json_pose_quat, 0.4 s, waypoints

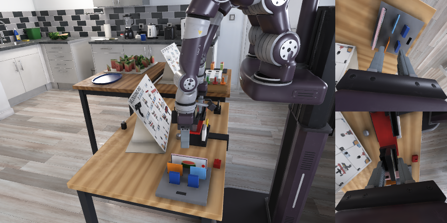R 329 128 209, -1 1 -100, -100 2 1, 34. L 331 341 181, 1 0 -100, -19 98 0, 34. Base. Camera 205 971 607, 26 -86 -43, -96 -27 -3
{"right": {"position": [0.329, 0.128, 0.209], "rotation": [0.000, 0.700, -0.714, -0.006], "gripper": 0.034}, "left": {"position": [0.331, 0.341, 0.181], "rotation": [0.005, -0.095, 0.995, 0.001], "gripper": 0.034}, "base": [0.000, 0.000, 0.000]}

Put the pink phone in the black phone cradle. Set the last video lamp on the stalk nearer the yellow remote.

{"right": {"position": [0.329, 0.127, 0.219], "rotation": [-0.003, 0.705, -0.709, -0.006], "gripper": 0.035}, "left": {"rotation": [0.006, -0.095, 0.995, 0.000]}, "base": [0.000, 0.000, -0.001]}
